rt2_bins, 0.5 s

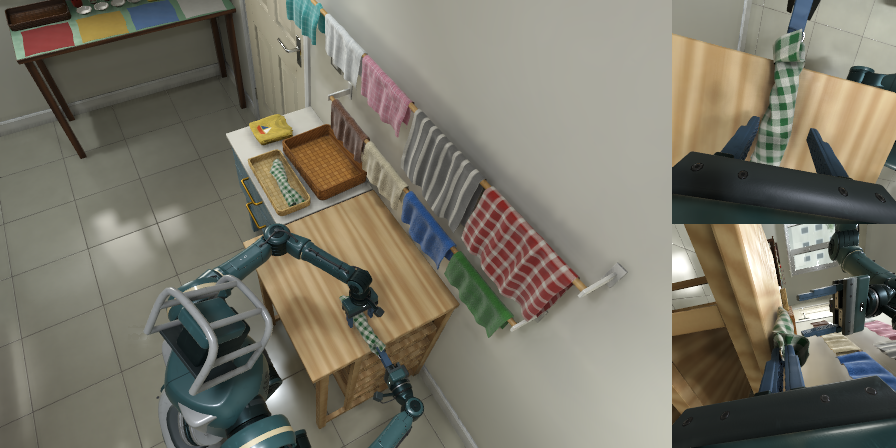R 519 -71 17, 6 100 -1, -5 1 100, 5. L 504 42 66, 0 -16 -99, -100 -1 0, 67. Base. Camera 76 -468 1510, 30 50 -81, 88 -48 3

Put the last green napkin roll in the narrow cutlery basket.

0 128 128 128 128 128 128 245 132 117 105 132 129 129 101 128 128 128
